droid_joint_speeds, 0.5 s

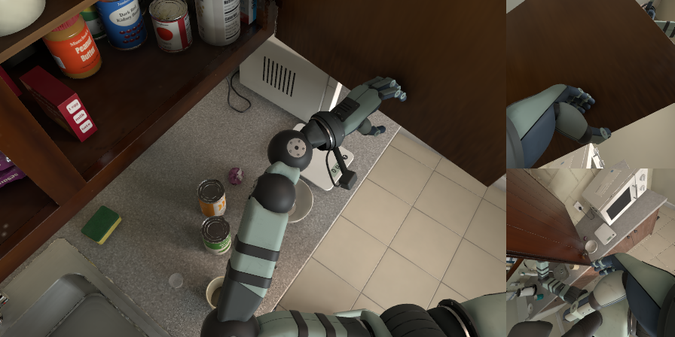R joints 163 37 66 66 -61 -98 153, 262 -93 720, -41 88 -23, 66 11 -75, 81, tips 13 -10 103, 18 89 104, 3 90 105, -11 90 102. L joints 139 83 73 113 12 -36 -48, 426 193 520, 18 -83 -54, -48 40 -78, 50, tips 13 -8 104, 18 -70 105, 3 -71 106, -10 -71 102. Torso joints 845. Camera 63 488 1020, 49 -8 -87, -13 -99 2

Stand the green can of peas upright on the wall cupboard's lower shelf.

[0.01, 0.00, 0.00, 0.00, 0.00, 0.00, 0.00, 0.00, 0.000, 0.000, 0.000, 0.000, 0.000, 0.000, 0.000, 0.000, 0.000, 0.000, 0.000, 0.000, -0.21, -0.27, -0.10, -0.02, -0.31, 0.25, 0.09, 0.38, 0.000, 0.000, 0.000, 0.000, 0.000, 0.000, 0.000, 0.000, 0.000, 0.000, 0.000, 0.000, 0.000]
